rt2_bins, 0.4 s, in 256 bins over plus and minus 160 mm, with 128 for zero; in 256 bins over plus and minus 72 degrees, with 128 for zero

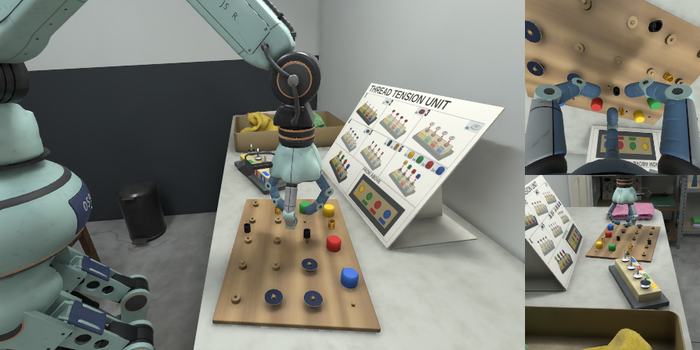R 460 -335 834, 0 1 -100, 67 74 1, 38, tips 0 -27 132, 24 14 133, -24 14 133. Camera 237 -686 1118, 37 83 -43, 90 -43 -5

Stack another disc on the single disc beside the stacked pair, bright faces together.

0 117 77 107 128 128 123 186 128 128 128 128 128 128 128 128 128
